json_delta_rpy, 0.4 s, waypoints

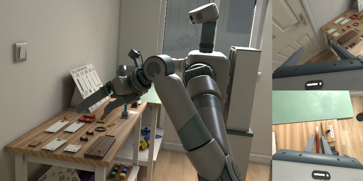R 534 -702 801, -18 -39 -90, -96 28 7, 28. L 392 520 1088, 76 -26 -60, -43 -89 -15, 128. Base. Camera 113 1365 1349, 18 -96 -22, -98 -19 7

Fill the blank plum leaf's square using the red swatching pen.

{"right": {"position": {"x": 0.1, "y": -0.2, "z": -1.0}, "rotation": {"roll": 0.4, "pitch": -0.1, "yaw": 0.4}}, "left": {"position": {"x": -0.2, "y": 0.0, "z": 0.1}, "rotation": {"roll": 0.0, "pitch": -0.1, "yaw": 0.0}}, "base": {"forward": 0.6, "left": -0.4, "turn_left": 0.1}}
